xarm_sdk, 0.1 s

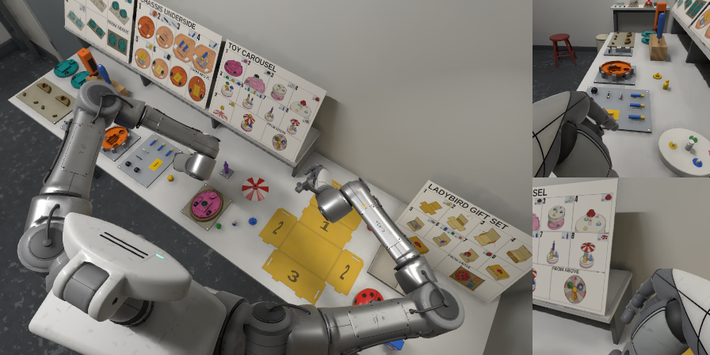R 604 -202 1043, 14 60 -79, 98 -22 0, 20, tips 16 25 122, 17 77 124, 7 47 80, -11 43 71. L 593 213 943, 52 -2 -85, 14 -98 11, 73, tips 9 10 133, 17 -111 135, 7 -47 80, -11 -43 71. Base. Camera 54 -218 2015, 46 12 -88, 33 -94 4
right.set_servo_cartesian([603.9, -202.1, 1043.0, 179.8, -38.2, 77.4])
right.set_gripper_position(165)
right.move_thumb(15.6, 25.3, 121.9)
right.move_index(17.0, 76.5, 124.0)
right.move_middle(6.8, 46.8, 80.3)
right.move_ring(-10.7, 43.4, 71.4)
left.set_servo_cartesian([593.4, 213.1, 942.7, 172.6, -30.7, 11.7])
left.set_gripper_position(596)
left.move_thumb(8.7, 10.2, 133.0)
left.move_index(16.7, -110.7, 134.8)
left.move_middle(6.7, -46.9, 80.2)
left.move_ring(-11.2, -43.0, 71.3)
base.move(0.0, 0.0, 0.0)

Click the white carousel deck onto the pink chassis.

right.set_servo_cartesian([603.7, -201.9, 1042.8, 179.7, -38.1, 77.5])
right.set_gripper_position(170)
right.move_thumb(15.3, 25.9, 122.0)
right.move_index(16.9, 76.4, 124.0)
right.move_middle(6.8, 47.0, 80.1)
right.move_ring(-10.7, 43.3, 70.9)
left.set_servo_cartesian([604.7, 236.6, 948.2, 177.2, -34.5, 10.6])
left.move_thumb(8.8, 9.9, 133.1)
left.move_index(16.6, -112.5, 134.8)
left.move_middle(6.4, -46.6, 80.0)
left.move_ring(-10.8, -42.9, 71.9)
